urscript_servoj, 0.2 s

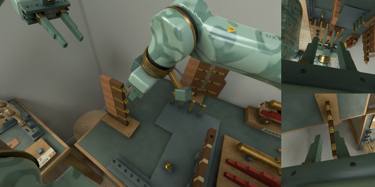R joints 108 -2 -79 96 -116 90 168, 396 172 231, 4 42 -91, -100 9 0, 26. L joints 95 82 -47 97 -92 137 71, 386 371 357, -5 -70 -71, 100 -7 0, 40. Torso joints 238. Base. Camera 181 40 486, 62 34 -71, 48 -88 0
servoj([1.8931, -0.0418, -1.3789, 1.6703, -2.0208, 1.5773, 2.9276]) # right
rq_move(195) # right
servoj([1.6534, 1.4378, -0.8235, 1.6865, -1.6137, 2.3958, 1.2349]) # left
rq_move(163) # left
set_torso([0.238])
set_base([0.000, 0.000, 0.0000])

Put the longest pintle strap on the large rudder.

servoj([1.8759, 0.0459, -1.3953, 1.6860, -2.0020, 1.5796, 2.8493]) # right
servoj([1.6535, 1.4378, -0.8237, 1.6861, -1.6146, 2.3965, 1.2340]) # left
set_base([0.000, 0.000, -0.0001])
